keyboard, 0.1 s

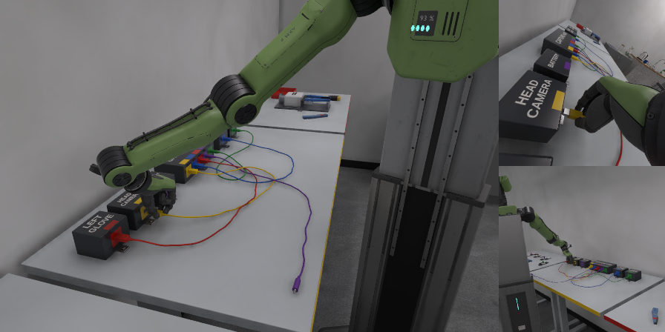R -235 475 772, -2 99 13, 54 -10 84, 9, tips 13 33 124, 24 57 126, 6 57 125, -10 42 56. Base. Camera 517, 0 41 91, 100 1 0

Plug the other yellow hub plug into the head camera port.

> a2 w1 x9
